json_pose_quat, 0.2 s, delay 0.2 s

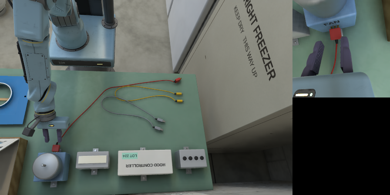R 592 -13 887, 71 -1 -70, -2 -100 -1, 34. Camera 743 259 1653, -39 12 -91, 3 99 12
{"arm": {"position": [0.592, -0.013, 0.887], "rotation": [0.000, -0.923, 0.010, -0.384], "gripper": 0.034}}

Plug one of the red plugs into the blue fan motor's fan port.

{"arm": {"position": [0.601, -0.011, 0.878], "rotation": [0.001, -0.923, 0.011, -0.385]}}
